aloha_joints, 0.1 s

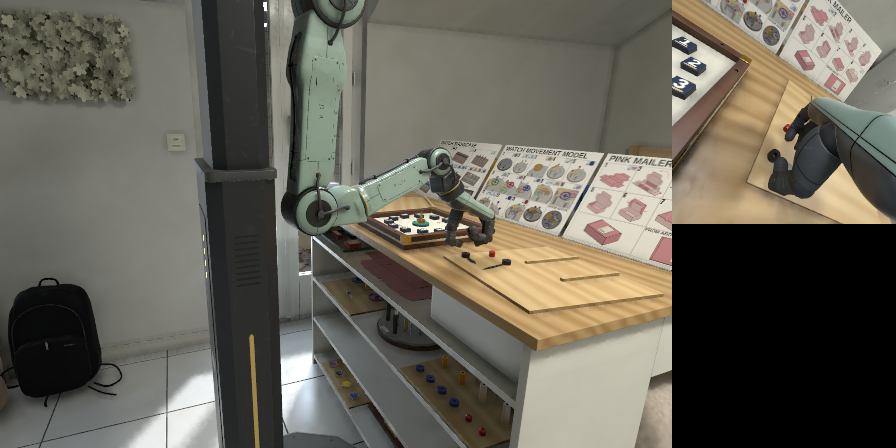R joints -6 -12 122 -11 -75 18, 490 21 36, 0 0 -100, 97 -22 0, 19, tips 22 30 129, 23 83 131, 8 52 89, -13 49 80. Torso joints 725. Base. Camera -231 -804 371, 37 90 -25, 93 -38 0
[-0.100, -0.206, 2.130, -0.198, -1.307, 0.317, 0.16, 0.022, 0.030, 0.129, 0.023, 0.083, 0.131, 0.008, 0.052, 0.089, -0.013, 0.049, 0.080, 0.725, 0.000, 0.000, 0.000]

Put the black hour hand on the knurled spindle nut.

[-0.105, -0.203, 2.123, -0.206, -1.310, 0.319, 0.16, 0.022, 0.030, 0.129, 0.023, 0.083, 0.131, 0.008, 0.053, 0.089, -0.013, 0.049, 0.080, 0.725, 0.000, 0.000, 0.000]
